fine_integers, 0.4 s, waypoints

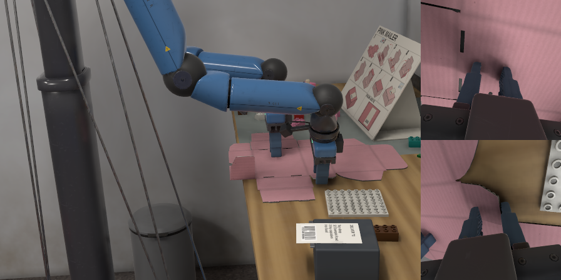R 512 -172 25, 1 35 -94, -4 -94 -35, 30. L 427 43 15, 0 0 -100, -3 -100 0, 29. Base. Camera 244 -1560 611, 0 95 -33, 100 -2 -6
51152,-17215,2507,-27878,649,-61,3043,42700,4277,1482,31397,-548,43,2942,0,0,0

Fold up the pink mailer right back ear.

51393,-14803,5330,-28888,678,-50,3033,42550,4385,671,31396,-472,-63,2985,14,-16,-8
